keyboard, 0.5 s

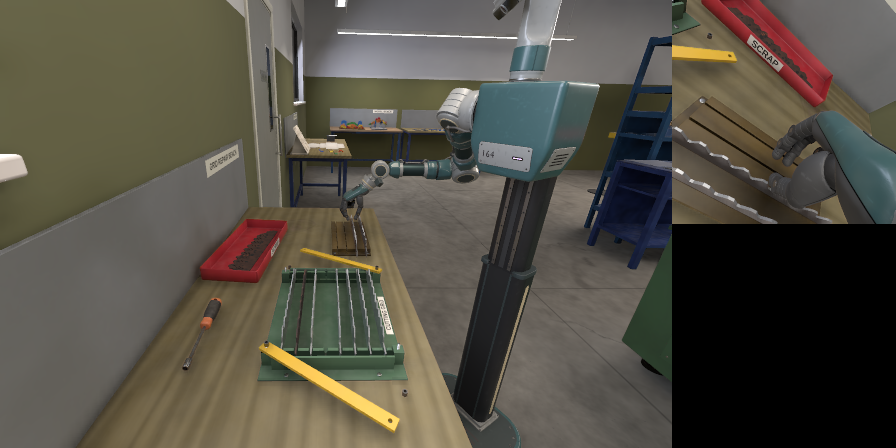R 74 454 1194, -1 100 0, -100 -1 -4, 15, tips 15 32 124, 24 62 126, 6 62 125, -10 40 66, -21 39 60. Base. Camera 553, 1 38 93, 100 -2 0

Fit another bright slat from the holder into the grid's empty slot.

> d9 f13 w3
